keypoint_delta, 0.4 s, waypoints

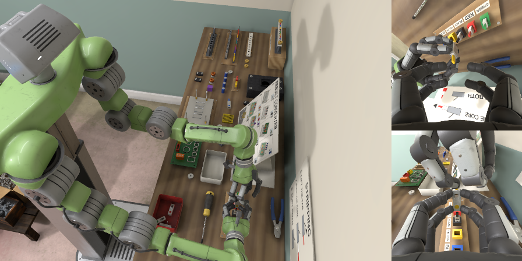R 159 1038 484, 17 34 92, 98 -1 -18, 10, tips 19 -13 146, 18 13 146, -18 13 146, -18 -13 146. L 189 1002 490, 11 88 -46, 68 27 68, 33, tips 18 25 131, 18 -24 130, -18 -24 131, -18 23 130. Base. Camera 1990, 0 78 63, 100 0 0

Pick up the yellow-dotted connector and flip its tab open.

R500500502511500498491500502t500524487i500464479m500466479r500534480 L499501502504501503498498497t500500501i500499501m500500500r500499500 B500500500
